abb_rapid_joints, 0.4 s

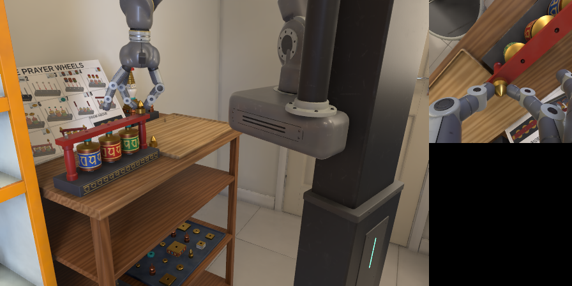R joints 17 27 50 118 -41 52 -27, 485 208 177, 2 4 -100, 47 88 5, 16, tips 0 -21 175, 30 94 176, 0 18 178, -30 95 176. Torso joints 833. Base. Camera -381 669 396, 71 -62 -34, -65 -76 2
MoveAbsJ [17.0,27.1,49.7,117.5,-40.8,52.5,-27.5], vmax, fine, tool0;
g_MoveTo 15.7;
Set_thumb [0.0,-20.6,175.3];
Set_index [30.3,94.2,175.9];
Set_middle [0.0,18.4,177.7];
Set_ring [-30.3,94.8,176.0];
Set_torso [832.9];
Set_base [0.0,0.0,0.0];

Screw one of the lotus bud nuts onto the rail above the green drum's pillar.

MoveAbsJ [6.6,22.8,38.0,117.9,-34.5,50.0,16.2], vmax, fine, tool0;
g_MoveTo 0.8;
Set_thumb [0.0,-9.9,171.4];
Set_index [30.3,95.0,175.8];
Set_middle [0.0,2.3,171.5];
Set_ring [-30.3,94.9,175.9];
